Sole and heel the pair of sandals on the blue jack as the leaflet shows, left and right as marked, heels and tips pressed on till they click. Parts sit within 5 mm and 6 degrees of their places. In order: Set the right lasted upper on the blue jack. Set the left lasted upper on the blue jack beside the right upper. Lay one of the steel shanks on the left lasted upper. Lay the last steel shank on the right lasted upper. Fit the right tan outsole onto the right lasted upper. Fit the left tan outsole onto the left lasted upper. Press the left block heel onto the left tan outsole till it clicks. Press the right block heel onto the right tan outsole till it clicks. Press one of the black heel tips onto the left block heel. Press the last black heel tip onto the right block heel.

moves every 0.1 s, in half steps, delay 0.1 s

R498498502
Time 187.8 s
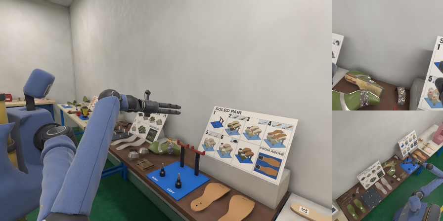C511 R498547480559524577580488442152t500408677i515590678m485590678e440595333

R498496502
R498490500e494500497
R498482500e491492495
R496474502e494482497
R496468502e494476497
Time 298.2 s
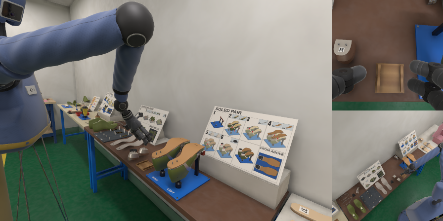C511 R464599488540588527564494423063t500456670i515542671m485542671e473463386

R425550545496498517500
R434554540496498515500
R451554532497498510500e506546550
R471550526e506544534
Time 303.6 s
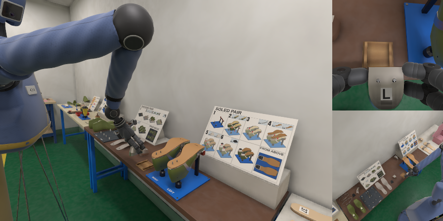C511 R463603466546586524559490420046t500462662i515529660m485532660e472465370

R546460424503502494500e463498351
R546462428504500498500e451492355
R545464432504500500500e443498356
R545466436504500502500e437514354
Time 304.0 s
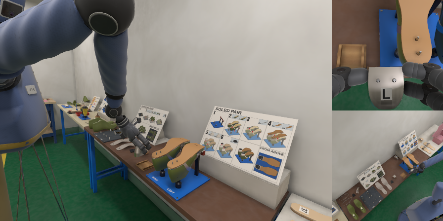C511 R472595451548584525558491419046t500462662i515529660m485532660e465463347

R545468438504498504500e431524357
R551466438505498506500e426526364
R559464435505498507500t500530485i500475486e423532374
R565466432505498509500e425540388
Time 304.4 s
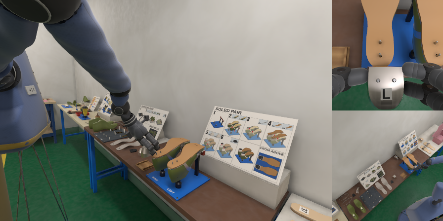C511 R485588435544585529559497420046t500462662i515528659m485532660e447468311

R567470438505496507500e435564405
R565478448503496508500e451576427
R560490459e471562455
R549500474500500502500e485534478
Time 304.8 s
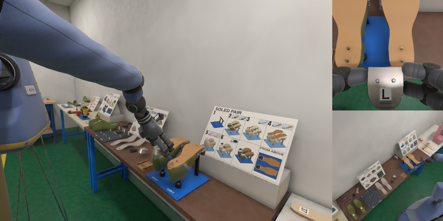C511 R499584424539586533561503421046t500462663i515528659m485532660e438478297

R529512491e495516491
R510518499e500508498
R500512500
R498500500
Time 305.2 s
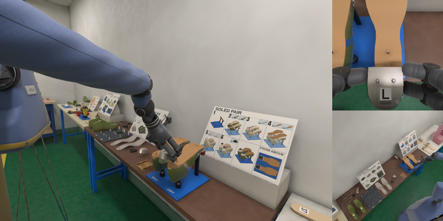C511 R505588421538587532561503421046t500462663i515528659m485532660e437482295

hold
hold
hold
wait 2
R496496504
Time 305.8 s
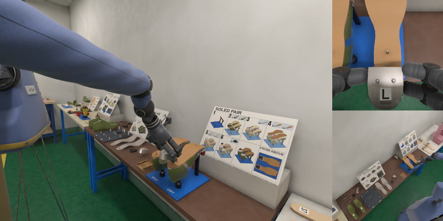C511 R505588421538586533561503421046t500462663i515528659m485532660e437482295

hold
Rt500531486i500475486m500479491
hold
hold
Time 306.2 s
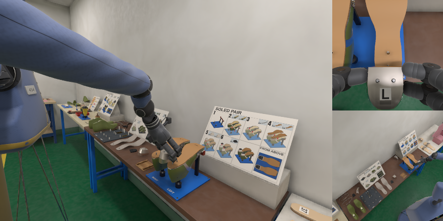C511 R505588422538586532561503421046t500462663i515528659m485532660e437482296

R507498507
R520498516
R529498525498500498500
R531500527
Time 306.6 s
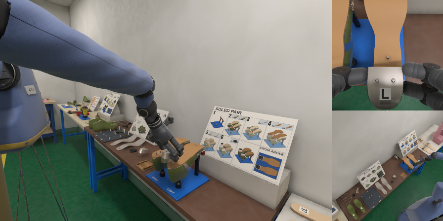C511 R508588424538586532561502421045t500462663i515528659m485532660e439482298

R527504523
R522506518498500498500
R511510511
R505512506e507498509
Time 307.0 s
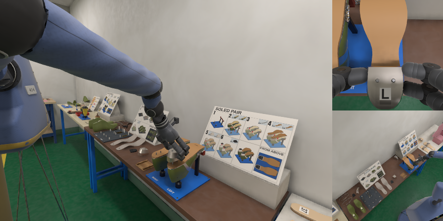C511 R514590428539587531561501421045t500462663i515528659m485532660e445481305

R500512502500500500500e505502506
R498510504
R496514502
R498512502
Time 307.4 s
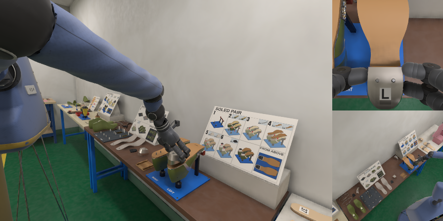C511 R515594429539587531561501421045t500462663i515528659m485532660e446481306

R498512502
R498512502
R498512502i500475485m500479490
R498514502
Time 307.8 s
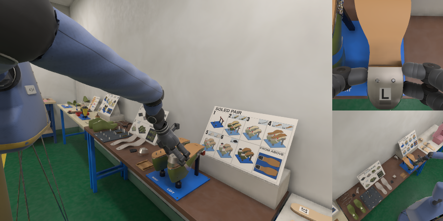C511 R515596429539587531561501421046t500462663i515528659m485532660e447482307

R498518502
R500520502t500532481i500478491m500480493
R500522502
hold
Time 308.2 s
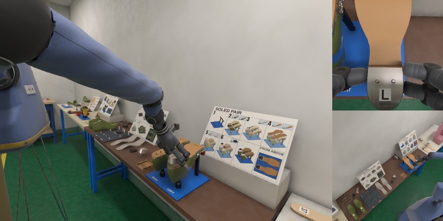C511 R515597429539586531562501421046t500462662i515529658m485532659e447483306

R500516502
R498506502
R498498502
R498494504
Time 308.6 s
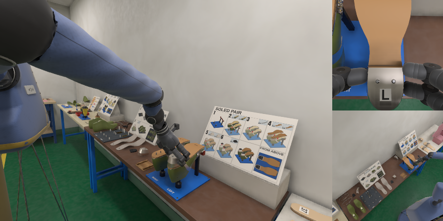C511 R515597428539587531561500421046t500462662i515529658m485532659e447483307

R498492504
R498492504
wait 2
Rt500523489i500483494m500485495
R498494504t500507498i500495499m500495499
Rt500499501i500501500m500501500
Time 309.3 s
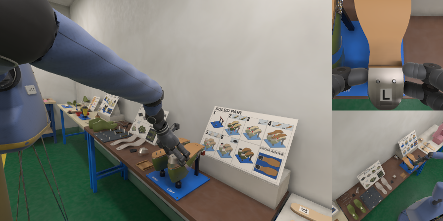C511 R515597428539587531561500421046t500462662i515529659m485532660e447483306

Rt500498503i500502500m500502500
Rt500496506i500504500m500503502
Rt500496507i500506504m500505506
Rt500494508i500507510m500507511
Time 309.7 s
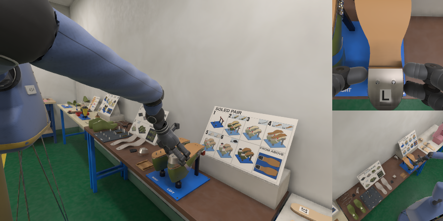C511 R515596429539587531561501421055t500457669i515533660m485536663e447483306

Rt500497503i500507510m500506509
Rt500499500i500506508
Rt500502498m500500501
Rt500503497
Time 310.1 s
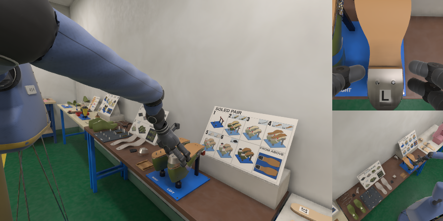C511 R515596429539587531561501421065t500455672i515541671m485542672e447483306

R496496498t500503498
Rt500500499
hold
R498498502
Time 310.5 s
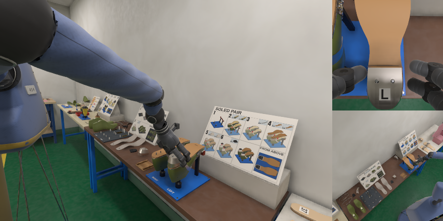C511 R515596428539587531561501421063t500457670i515542672m485542672e446483306

hold
R494488499
R485468492
R477454491e482486482
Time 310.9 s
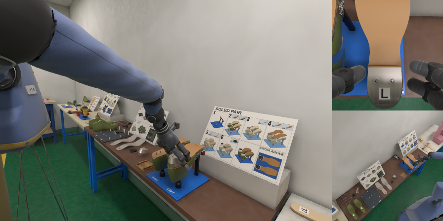C511 R514595428539587531561501421063t500456670i515542672m485542672e446483306

R471452495e484482486
R468456518500500498500e496482498
R461468547498500496500
R454484572498500496500
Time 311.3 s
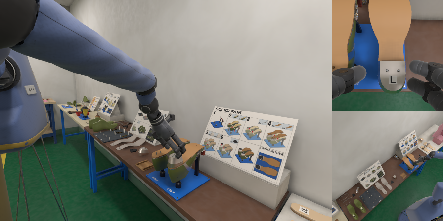C511 R507585432540586531562500421063t500456670i515542672m485542672e445477306

R450498586499502494500
R446508593499502492500e556486586
R444514595497502490500e560480598
R444518595497500492500e558488606
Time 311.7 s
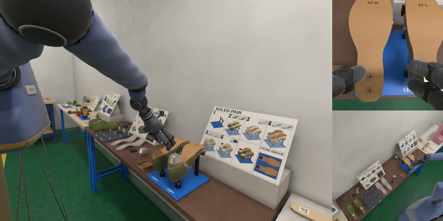C511 R498586449545584530560496420063t500456670i515542672m485542672e454474319

R444524593497500494500e555492612
R446526593
R446528591496500500500
R446530591496498504500
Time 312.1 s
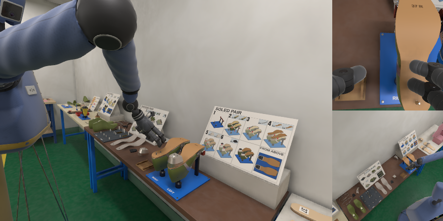C511 R486591469548583528560493420063t500456670i515542672m485542672e467471346

R446530591497498506500e532508619
R448532589495498509500e526508618
R448534591493496513500e519514613
R450536588496496515500e513522599
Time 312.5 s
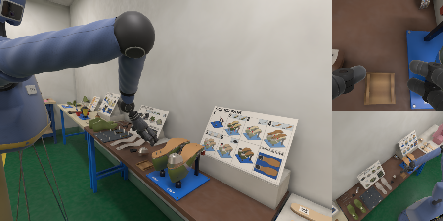C511 R475599489542587526562493422063t500456670i515542672m485542672e475472375

R448540587496496517500e510528589
R449540584496496515500
R453542578497496512500
R460542569499496510500
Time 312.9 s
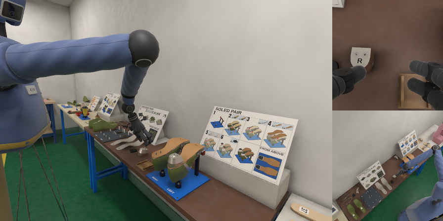C511 R463610509530592523565498424063t500456670i515542672m485542672e477479403

R468542556
R482536538500498502500
R492530521
R499520512
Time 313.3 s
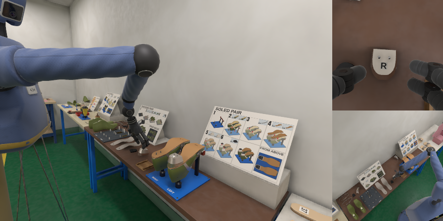C511 R459618518527593523566499425063t500456670i515542672m485542672e477485412

hold
hold
hold
R505508509
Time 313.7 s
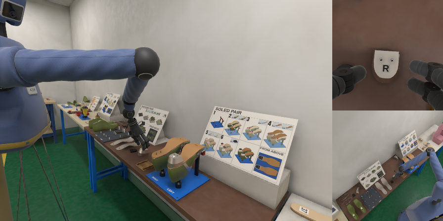C511 R459620519527593524566500425063t500456670i515542672m485542672e477487413

R512520517e501518506
R514530517e499522512
R512534515
R507534511
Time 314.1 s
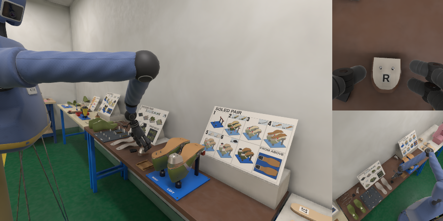C511 R462626522527593523566500425063t500456670i515542672m485542672e477490415

R505522507
R503520506
R503512506
R500506504
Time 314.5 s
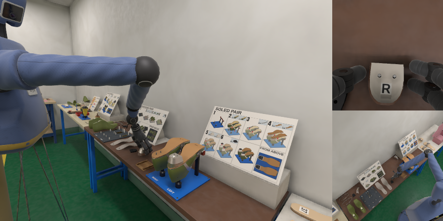C511 R463632523527593523566500425063t500456670i515542672m485542672e477495417

hold
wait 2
Rt500505495i500496493m500495493
Rt500506492
Ri500496492m500496492
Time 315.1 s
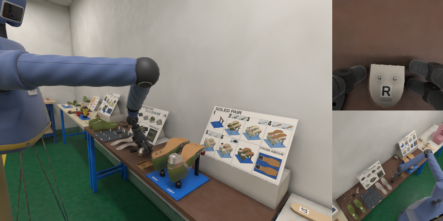C511 R463632524527593524566500425060t500458669i515540670m485540670e477496417

Ri500496494m500496494
Rt500501498i500496496m500496496
Rt500501498i500496498m500496498
Rt500500501i500496499m500501500
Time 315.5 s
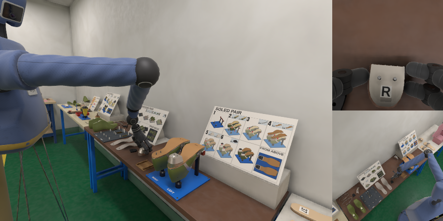C511 R463632524527593524566500425050t500462662i515534661m485534661e477496417

Rt500497505i500494499
Ri500495500
Rt500501502i500500499
Rt500516491i500494497m500491497
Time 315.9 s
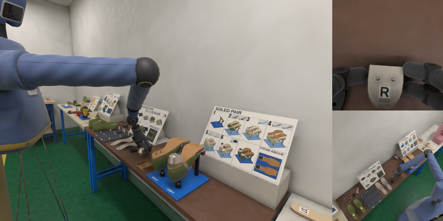C511 R463632524527593524566500425050t500459665i515529660m485535661e477496417

Rt500527484i500485493m500482493
Rt500531481i500477489m500477490
Rt500529483
Rt500529482i500476489m500477489
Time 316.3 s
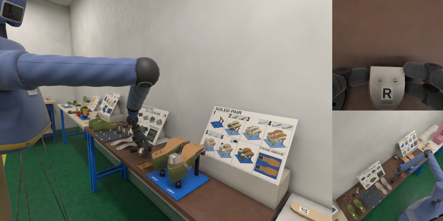C511 R463632524527593524566500425045t500464662i515530660m485533660e477496417

hold
hold
R498478500
R498460496
R503452477
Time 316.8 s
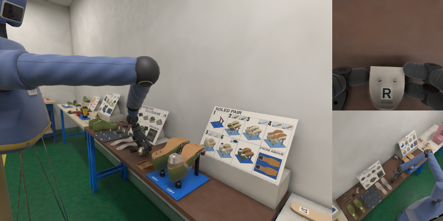C511 R464628523527593524566500425045t500464662i515530659m485533660e477493416

R509454455502500498500
R515450434503502492500
R517446422505502487500
R517444418506502485500e500462409
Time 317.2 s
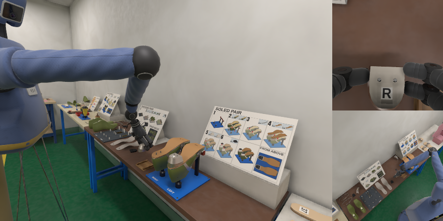C511 R467619512531591525565499424045t500464662i515530659m485533660e477487405

R518444415506504485500e495462408
R519444417506504485500
R518446415505502487500
R520446415503502490500
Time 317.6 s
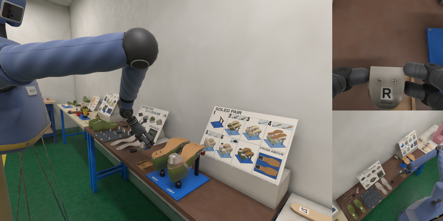C511 R471607493542586530563496423045t500464662i515530659m485533660e477479385

R520446415503502494500e476478380
R520448415e467476373
R520448413e461484370
R522450413500500502500e452488365
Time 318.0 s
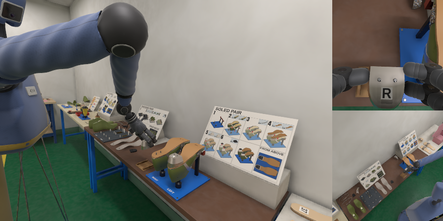C511 R477595474545583531562495422045t500464662i515530659m485533660e471473359

R522452413501500506500
R520456415499500508500
R519462421497500506500
R518476431496500504500e452508413
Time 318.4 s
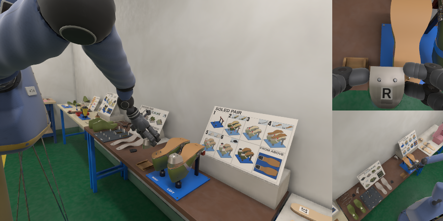C511 R482586455542585532563498422045t500464662i515530659m485533660e460471330

R514490446e460512430
R509508469e477516456
R501520488
R498514498
